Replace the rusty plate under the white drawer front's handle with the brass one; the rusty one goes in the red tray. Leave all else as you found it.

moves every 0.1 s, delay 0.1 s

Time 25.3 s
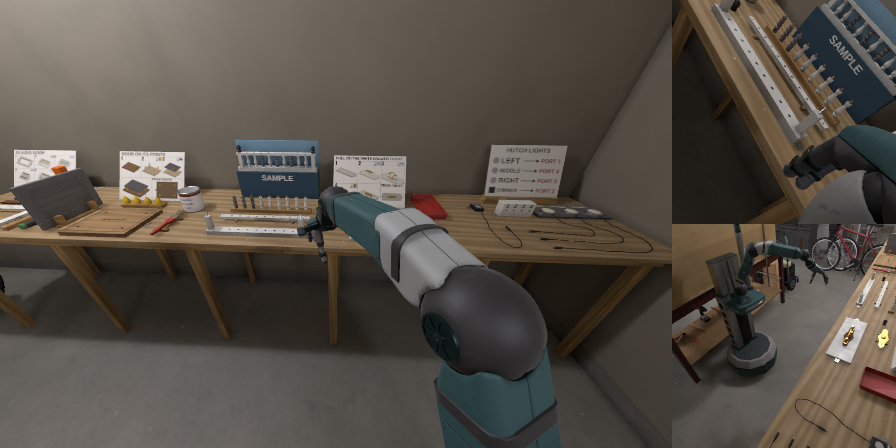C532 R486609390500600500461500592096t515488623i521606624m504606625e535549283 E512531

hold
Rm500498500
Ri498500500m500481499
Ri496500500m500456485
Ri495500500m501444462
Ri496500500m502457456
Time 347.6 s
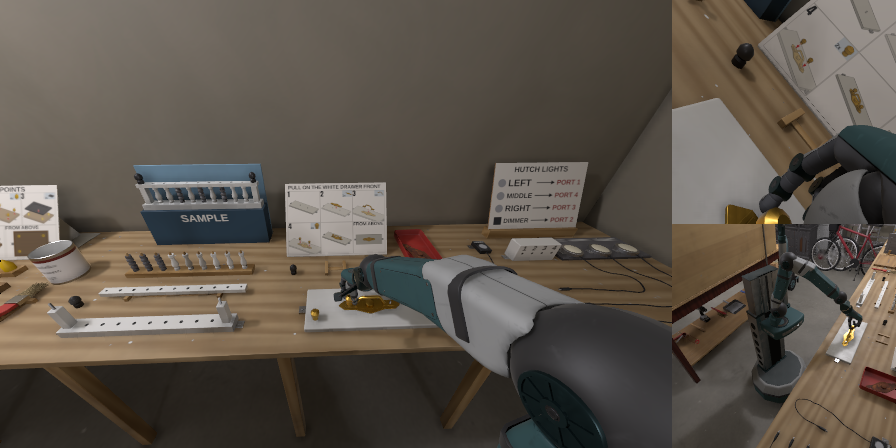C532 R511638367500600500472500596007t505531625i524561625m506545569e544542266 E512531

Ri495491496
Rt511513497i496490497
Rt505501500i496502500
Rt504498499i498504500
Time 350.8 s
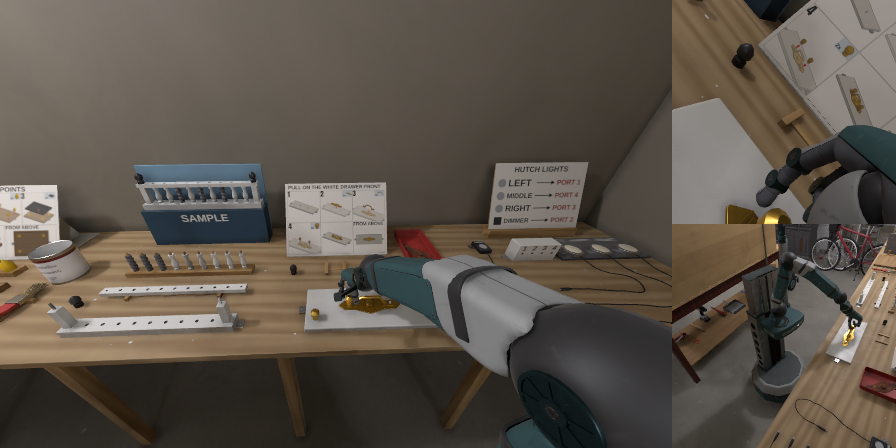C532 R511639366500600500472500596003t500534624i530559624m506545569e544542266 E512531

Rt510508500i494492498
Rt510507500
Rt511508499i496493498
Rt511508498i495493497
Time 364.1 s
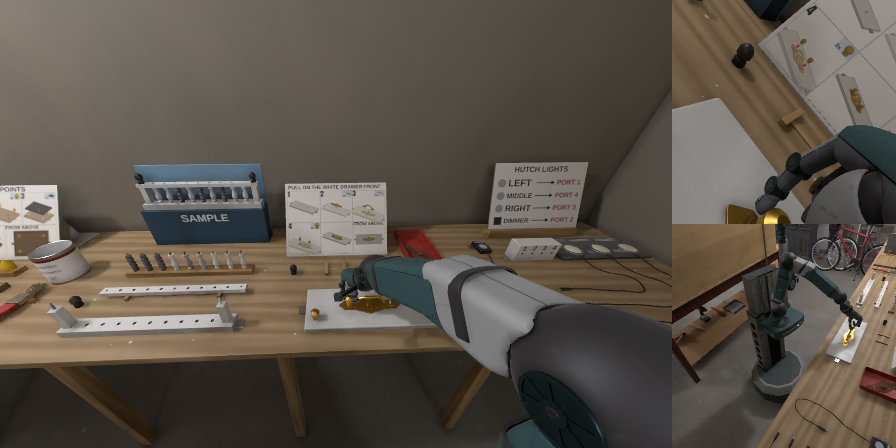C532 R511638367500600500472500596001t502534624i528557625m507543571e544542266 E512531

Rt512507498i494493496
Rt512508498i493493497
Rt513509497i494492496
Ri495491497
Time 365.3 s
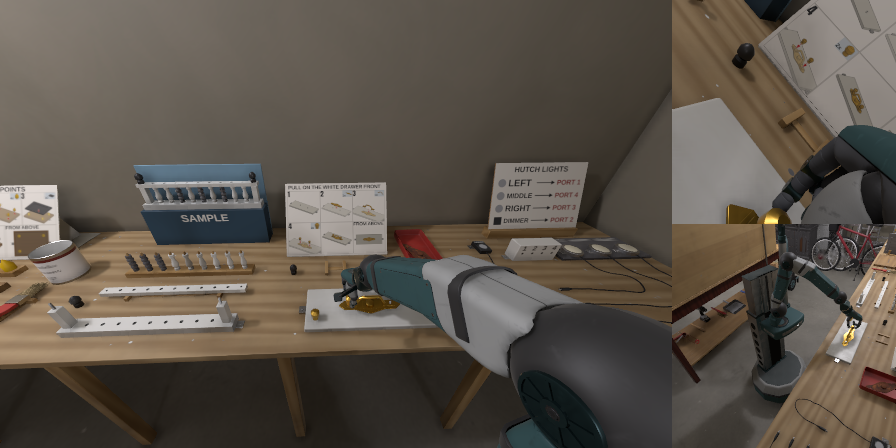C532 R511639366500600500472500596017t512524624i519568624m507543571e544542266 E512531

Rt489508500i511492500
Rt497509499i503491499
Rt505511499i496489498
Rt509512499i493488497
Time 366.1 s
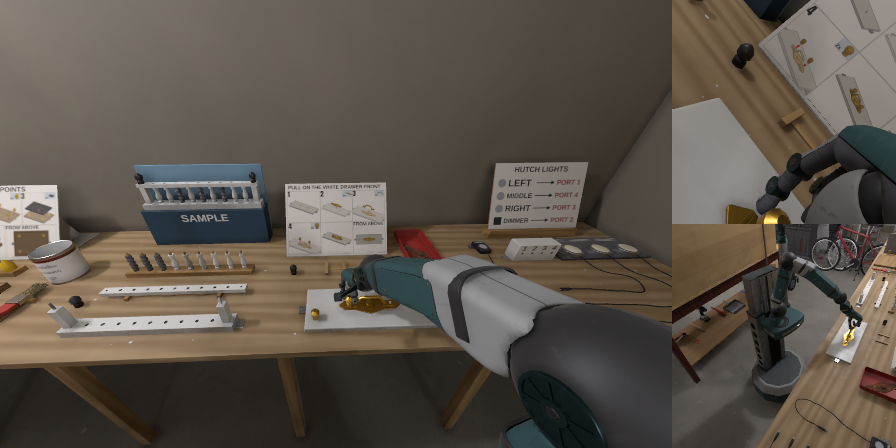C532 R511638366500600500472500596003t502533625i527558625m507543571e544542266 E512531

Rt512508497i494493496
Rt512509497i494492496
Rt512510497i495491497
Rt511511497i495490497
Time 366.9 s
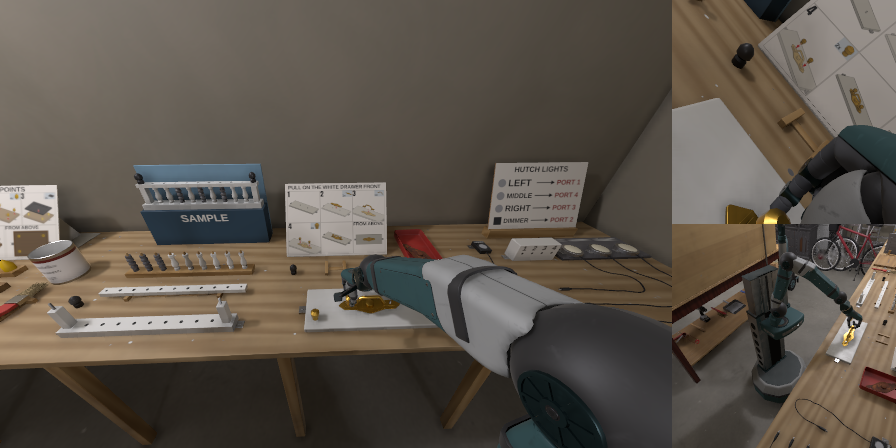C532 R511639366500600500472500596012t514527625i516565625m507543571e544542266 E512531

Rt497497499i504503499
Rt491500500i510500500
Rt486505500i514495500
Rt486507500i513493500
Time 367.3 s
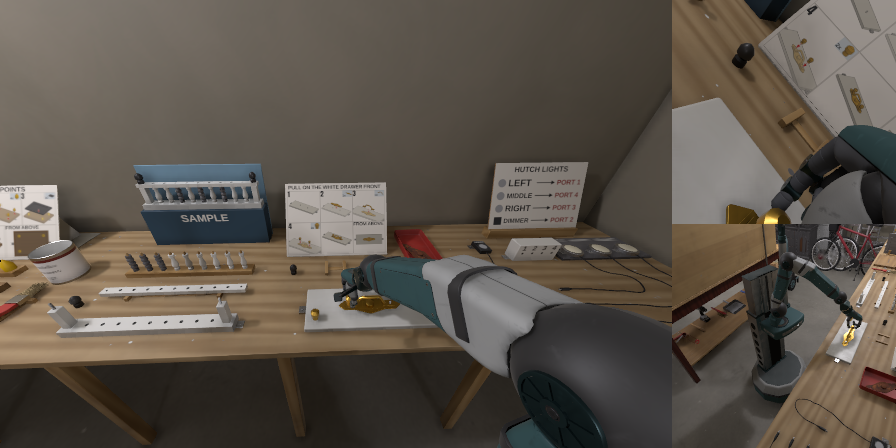C532 R511639366500600500472500596016t509524624i522568625m507543571e544542266 E512531

Rt493509499i506492499
Rt502511499i499490498
Rt508512499i494488497
Rt511508500i494491498
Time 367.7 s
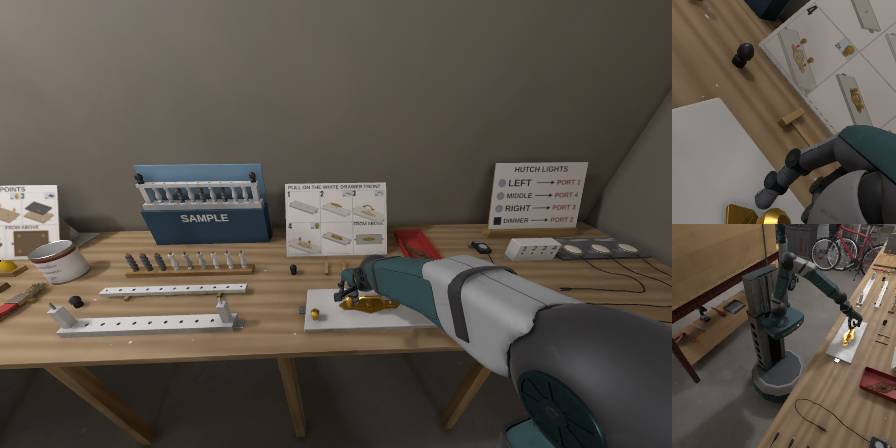C532 R511639366500600500472500596002t500534624i530558624m507543571e544542266 E512531

hold
Rt510507499i495493497
Rt510507499i494493497
Rt511507498
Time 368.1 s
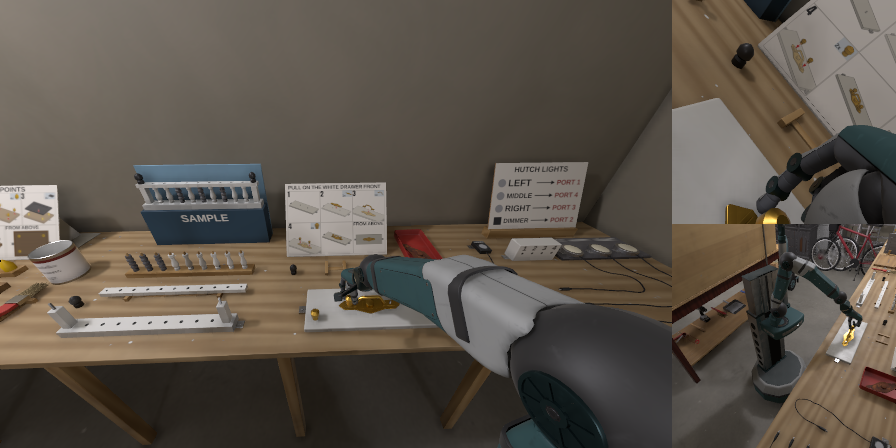C532 R511638366500600500472500596004t503533625i527559625m507543571e544542266 E512531

Rt512508497i494493496
Rt512509497i494492496
Rt512510497i494491497
Rt511511497
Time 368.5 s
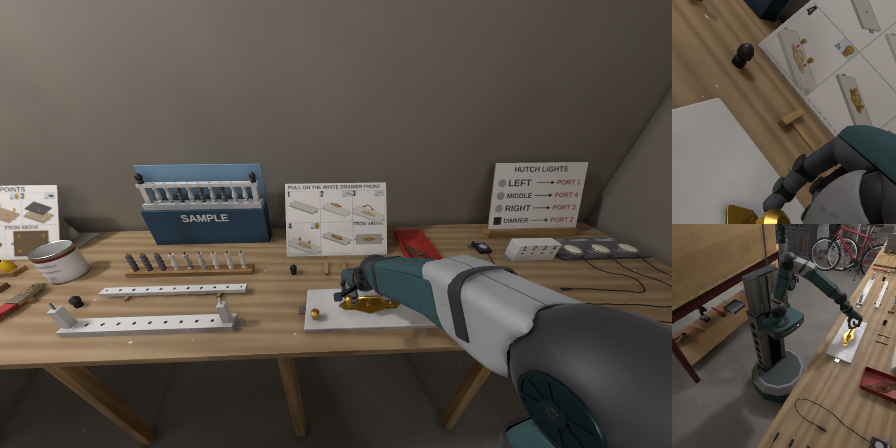C532 R511639366500600500472500596009t509529624i520562625m507543571e544542266 E512531

Rt505500500i496501500
Rt503498500i498503500
Rt501496499i499505499
Rt499496499i502503499
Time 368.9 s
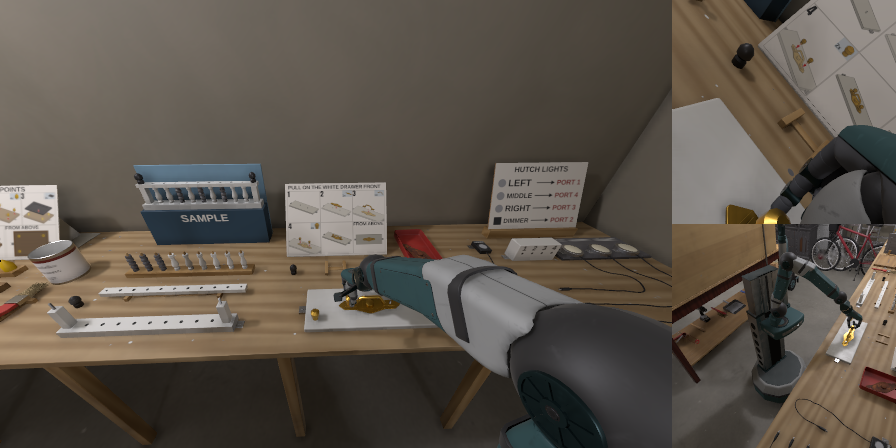C532 R511639366500600500472500596013t514526625i515566625m507543571e544542266 E512531

Rt493498500i507501500
Rt487503500i512497500
Rt485507500i514493500
Rt490509500i509492500
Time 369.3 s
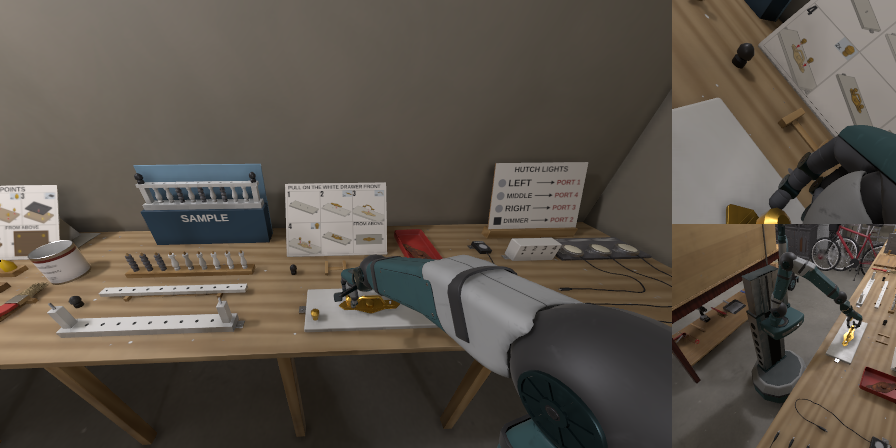C532 R511639366500600500472500596015t506525624i525566625m507543571e544542266 E512531

Rt499510500i502491499
Rt506512500i495489498
Rt509512499i493488497
Rt510507500i495492498
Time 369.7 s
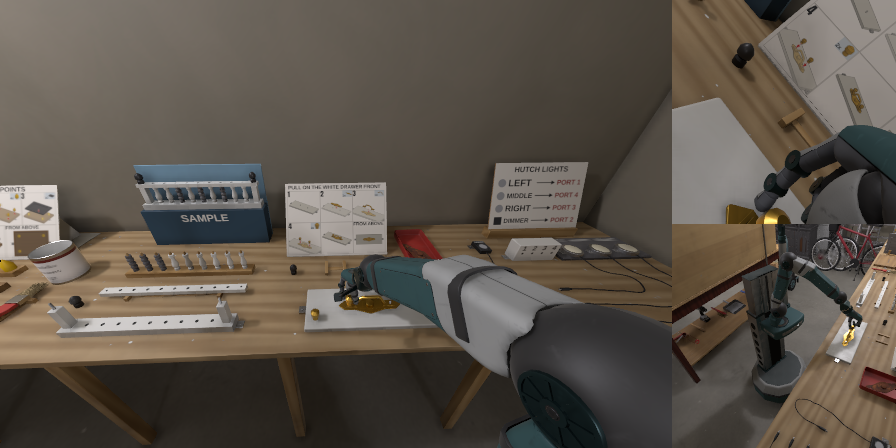C532 R511639366500600500472500596001t501534625i529557625m507543571e544542266 E512531

Rt510506499i495493497
Rt511506499i495493497
Rt512507498i494493497
Rt512508497i494493496
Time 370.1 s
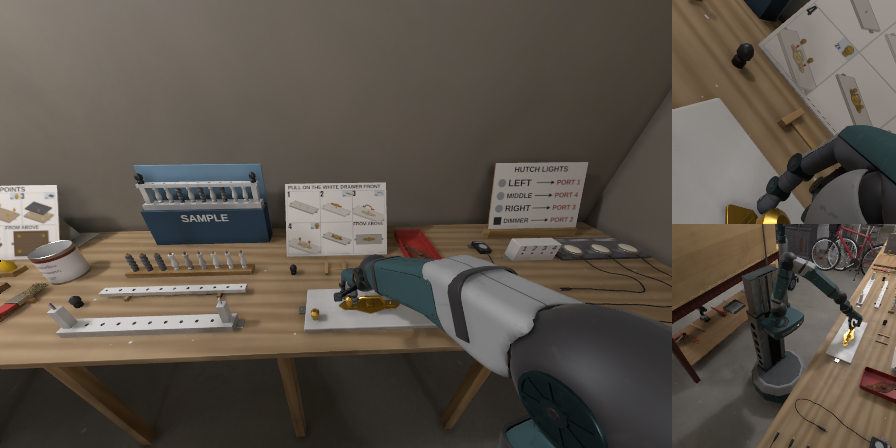C532 R511638366500600500472500596004t503532625i526559625m507543571e544542266 E512531

Rt512509497i493492496
Rt512510497i494491496
Rt511511497i495490497
hold
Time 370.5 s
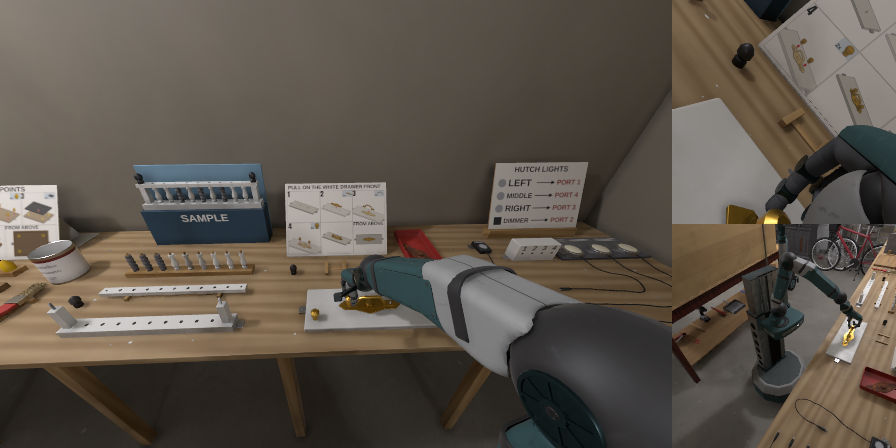C532 R511639366500600500472500596010t512528625i517563625m507543571e544542266 E512531

Rt504499500i498502500
Rt502496500i500504500
Rt500496500i500505500
Rt496497500i505503500
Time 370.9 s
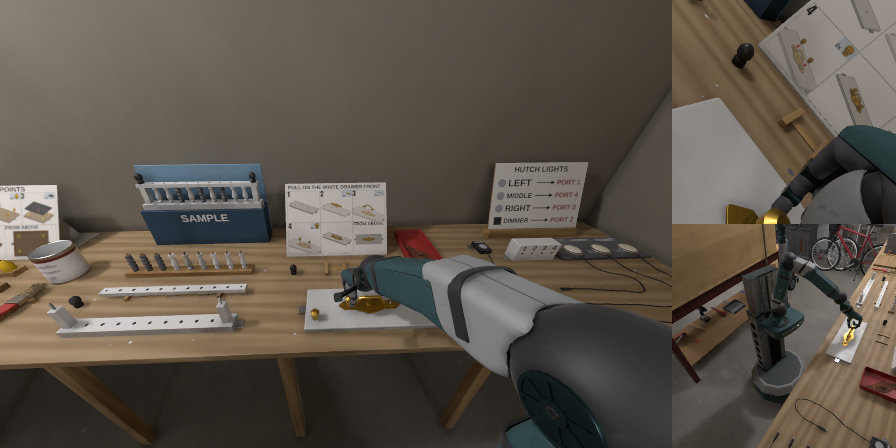C532 R511639366500600500472500596014t515526625i516566625m507543571e544542266 E512531

Rt489501500i510499500
Rt485505500i514494500
Rt487508499i512493499
Rt495509499i505492499
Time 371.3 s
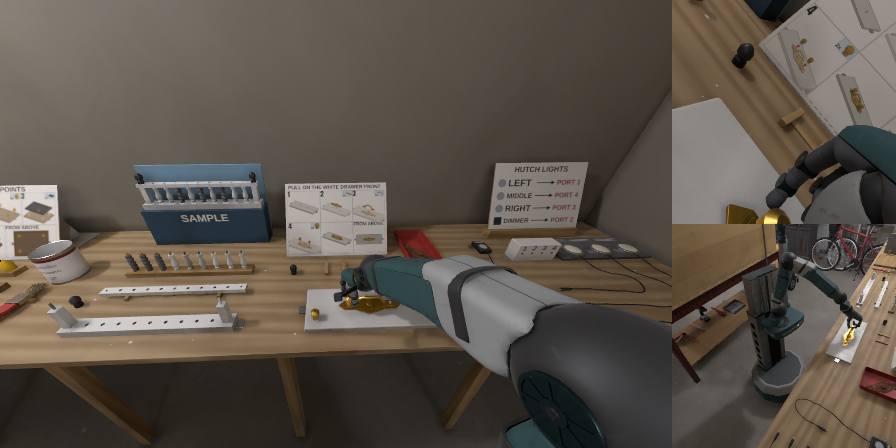C532 R511639366500600500472500596011t501528625i529564625m507543571e544542266 E512531

Rt504511499i498490498
Rt509512499i493488497
Rt510508500i494491498
Rt510507500
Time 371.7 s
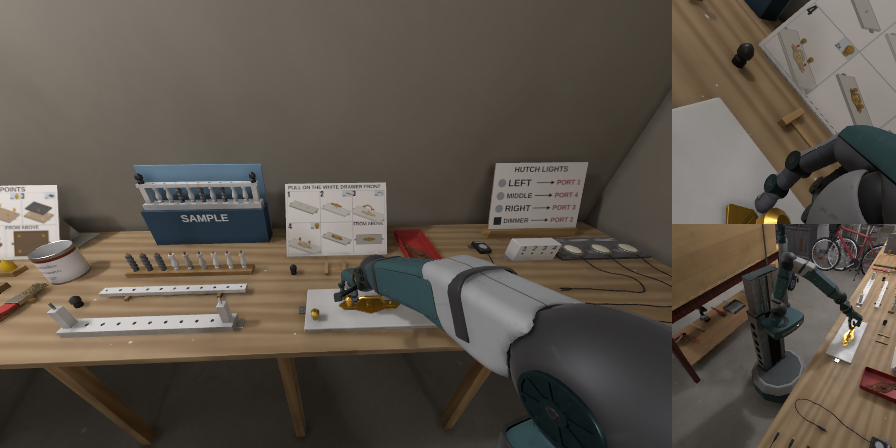C532 R511639366500600500472500596002t501534624i528557624m507543571e544542266 E512531

Rt510507499i495493497
Rt511507498i495493496
Rt512508497i494493496
Rt512509497i494492496
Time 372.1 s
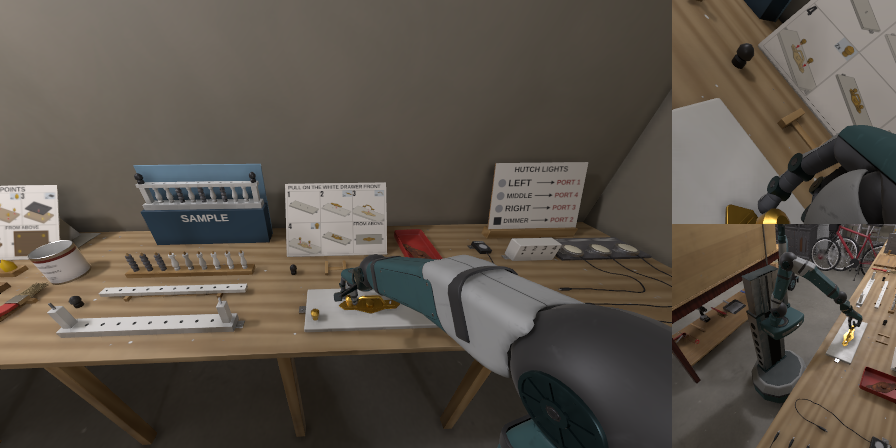C532 R511639366500600500472500596006t505531624i525560625m507543571e544542266 E512531

Rt512510497i494492497
Rt511511497i494491497
Rt510512497
Rt504499500i496501500
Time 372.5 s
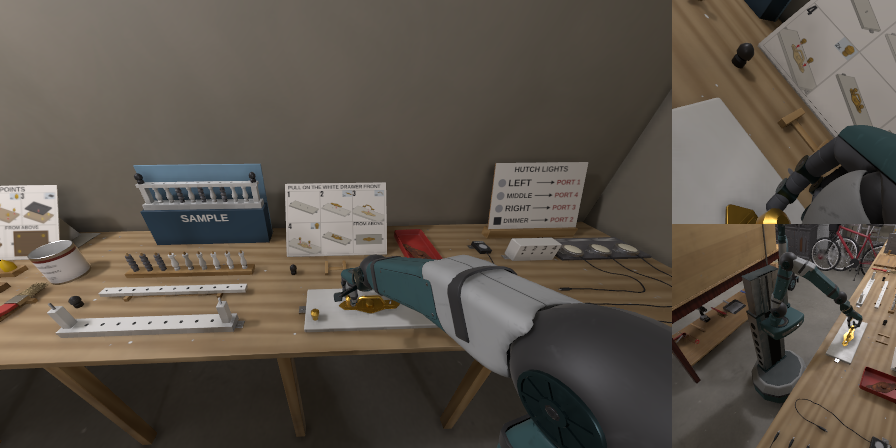C532 R511639367500600500472500596010t512528625i518563625m507543571e544542266 E512531

Rt502497500i498503500
Rt501495500i499505500
Rt498497500i503503500
Rt492500500i509501500
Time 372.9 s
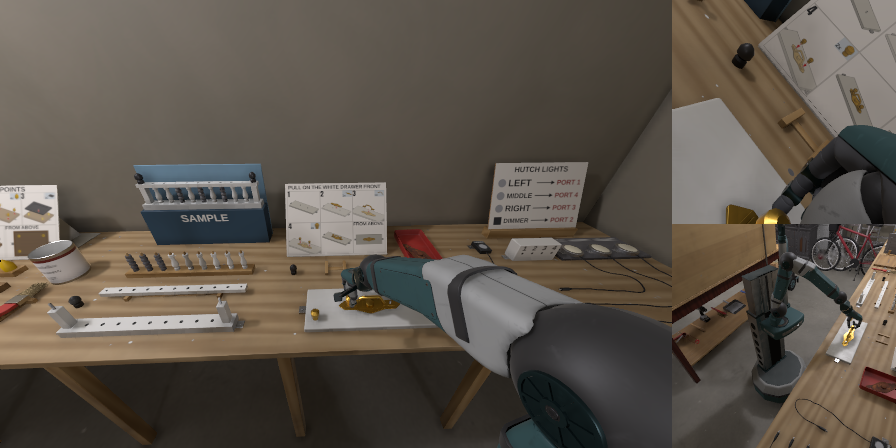C532 R511639366500600500472500596016t515525625i515567625m507543571e544542266 E512531

Rt486504500i513496500
Rt486507500i514493500
Rt492508499i508492499
Rt500510499i500491498
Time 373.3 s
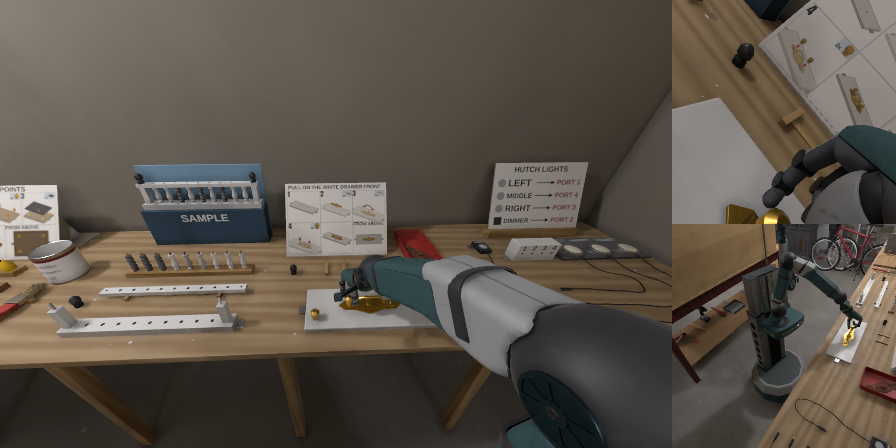C532 R511639366500600500472500596008t499529625i531562625m507543571e544542266 E512531

Rt507512498i494488497
Rt509512499i493488497
Rt510507500i495492498
Rt510507499i495493497
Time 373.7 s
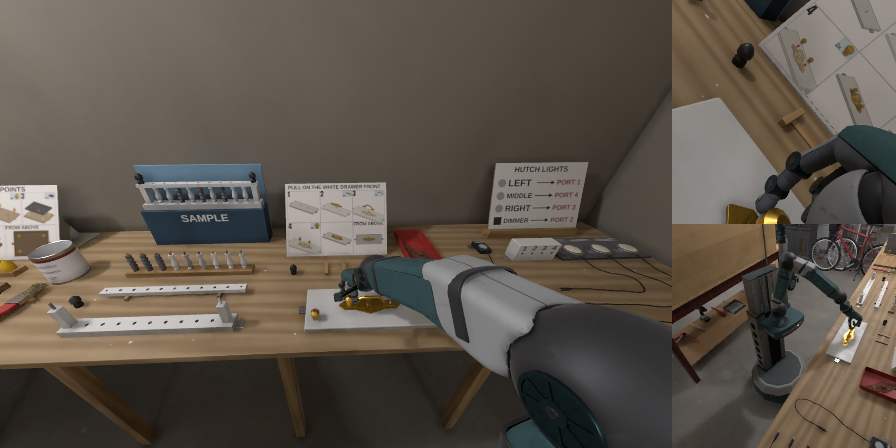C532 R511638366500600500472500596001t501534624i528557625m507543571e544542266 E512531

Rt511507499i495493497
Rt512507498i494493497
Rt512508497i494493496
Rt512509497i493492496
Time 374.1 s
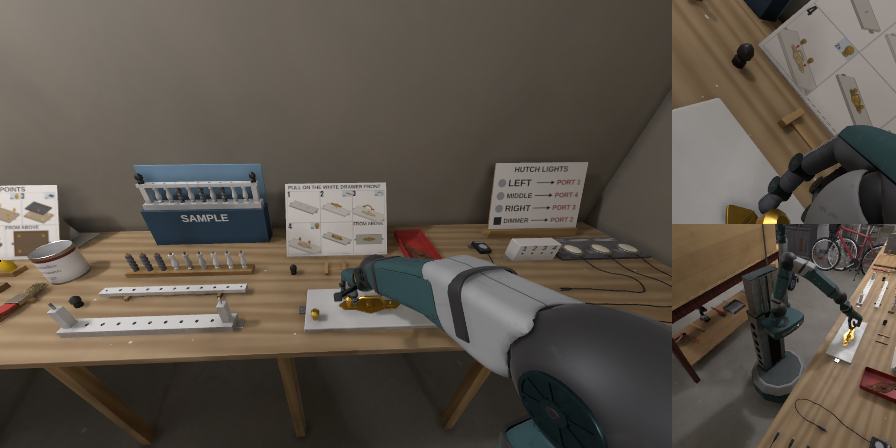C532 R511638367500600500472500596007t506530624i524561625m507543571e544542266 E512531

Rt512511497
Ri496490497
Rt509512497
Rt504498500i498502500
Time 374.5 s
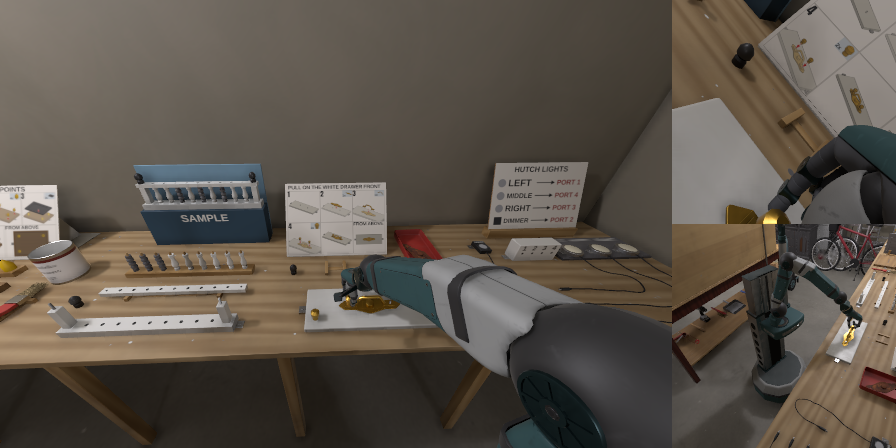C532 R511639366500600500472500596010t512528625i517563625m507543571e544542266 E512531

Rt502495500i498505500
Rt500495500i500505500
Rt494498500i505502500
Rt488502500i512498500
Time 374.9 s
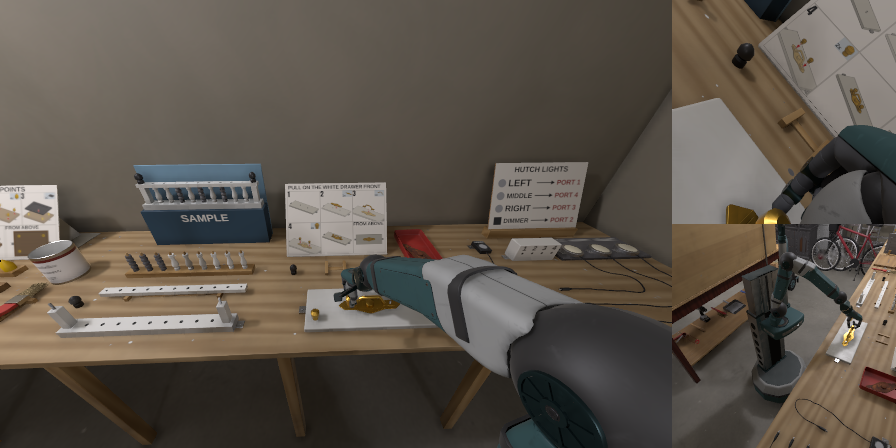C532 R511639366500600500472500596017t514524625i516568625m507543571e544542266 E512531

Rt485507500i514494500
Rt489508499i511492499
Rt497509499i503491499
Rt505511499i496489498
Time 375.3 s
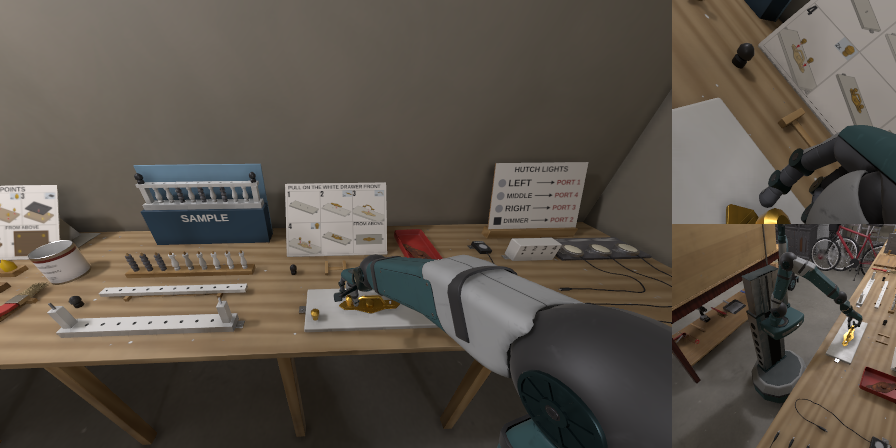C532 R511639366500600500472500596006t499531624i531560625m507543571e544542266 E512531

Rt509512499i493488497
Rt510508500i495492498
Rt510507499
Rt511507499i495493497
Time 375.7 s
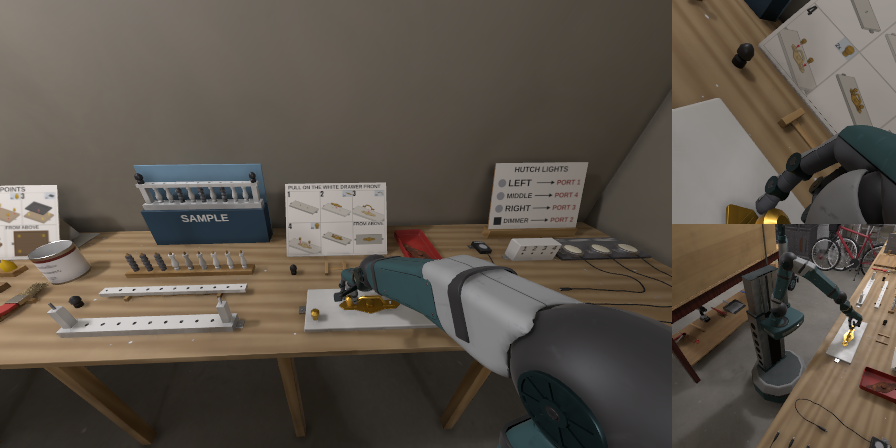C532 R511638366500600500472500596002t502534624i528558625m507543571e544542266 E512531

Rt511507498i494493496
Rt511507498i493493496
Rt512509497i494492496
Rt512510497i494491497
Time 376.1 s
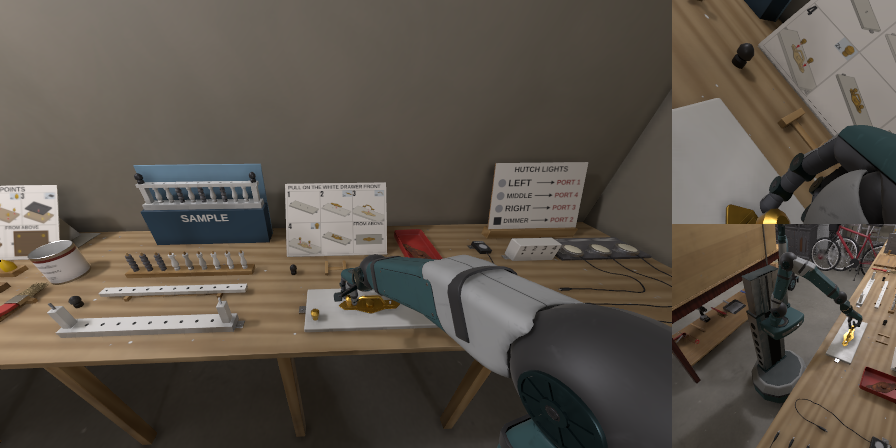C532 R511639366500600500472500596007t506530624i523561625m507543571e544542266 E512531

Rt511511497i495490497
Rt510512497
Rt504499500i497501500
Rt502496499i499504499
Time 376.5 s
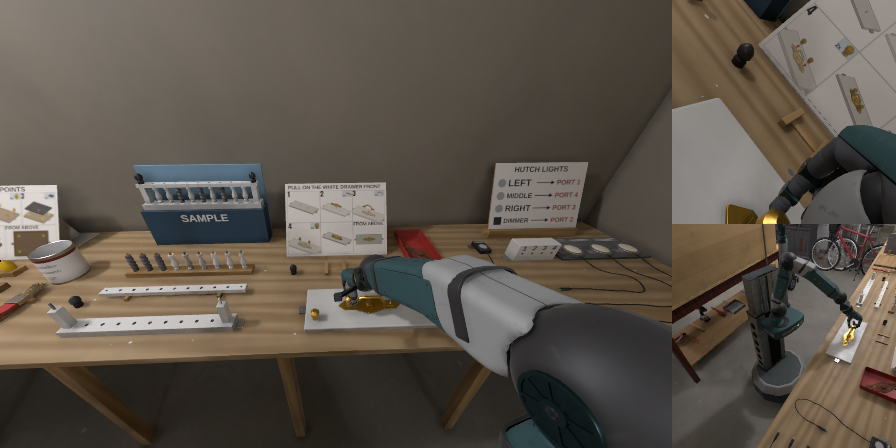C532 R511639366500600500472500596010t514528625i516564625m507543571e544542266 E512531

Rt501495499i500505499
Rt497497500i504503500
Rt490500500i509500500
Rt486505500i514495500
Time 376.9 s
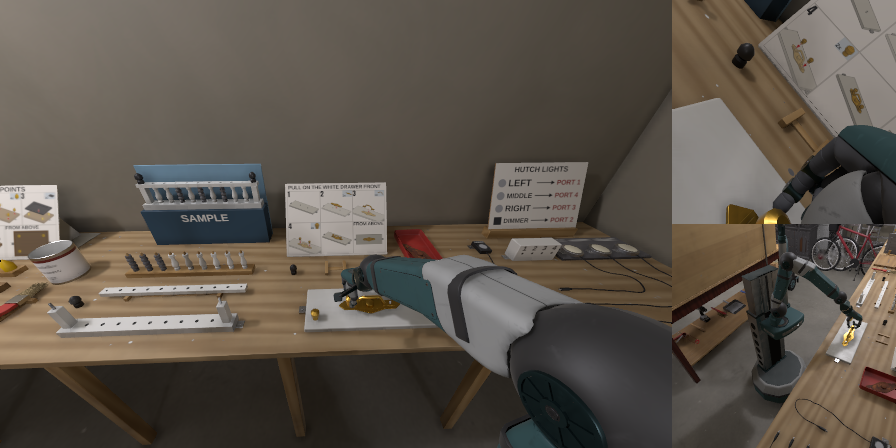C532 R511639366500600500472500596017t513524624i518568625m507543571e544542266 E512531

Rt486508500i513492500
Rt493509500i506492500
Rt502511500i499490499
Rt509512499i494488497
